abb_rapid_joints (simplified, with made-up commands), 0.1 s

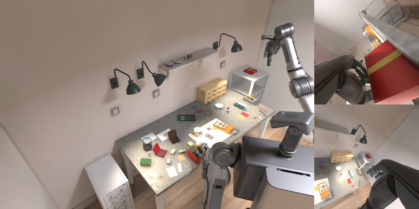R joints 120 7 37 13 -115 27, 712 39 1438, 0 0 -100, 100 0 0, 114, tips 18 -13 147, 25 124 148, 5 125 149, -15 125 145, -33 123 122. L joints -29 2 122 -122 -11 37, 433 421 794, 59 80 13, -79 60 -13, 29, tips 18 -32 148, 28 -78 149, 8 -79 149, -12 -48 79, -25 -46 70. Torso joints 650. Camera -691 344 2020, 76 27 -59, 29 -96 -6
T_ROB_R: MoveAbsJ [119.6,6.7,36.9,13.1,-115.3,26.7], v10, fine, tool0;
T_ROB_R: g_MoveTo 114.2;
T_ROB_R: Set_thumb [17.7,-12.7,147.0];
T_ROB_R: Set_index [25.1,124.1,148.4];
T_ROB_R: Set_middle [4.7,124.6,149.1];
T_ROB_R: Set_ring [-14.9,125.1,144.7];
T_ROB_R: Set_little [-33.4,122.9,122.4];
T_ROB_L: MoveAbsJ [-29.3,2.2,121.9,-122.3,-11.5,37.0], v10, fine, tool0;
T_ROB_L: g_MoveTo 28.5;
T_ROB_L: Set_thumb [18.1,-32.4,147.6];
T_ROB_L: Set_index [28.2,-78.3,149.0];
T_ROB_L: Set_middle [7.8,-79.2,149.1];
T_ROB_L: Set_ring [-11.7,-47.6,79.1];
T_ROB_L: Set_little [-25.1,-46.4,70.4];
Set_torso [649.9];

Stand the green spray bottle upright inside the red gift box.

T_ROB_L: MoveAbsJ [-29.5,2.0,122.0,-123.0,-11.4,37.5], v30, fine, tool0;
T_ROB_L: g_MoveTo 44.6;
T_ROB_L: Set_thumb [18.1,-22.7,147.6];
T_ROB_L: Set_index [28.2,-88.2,149.0];
T_ROB_L: Set_middle [7.8,-88.4,149.1];
T_ROB_L: Set_ring [-11.7,-47.9,79.4];
T_ROB_L: Set_little [-24.8,-46.3,70.4];
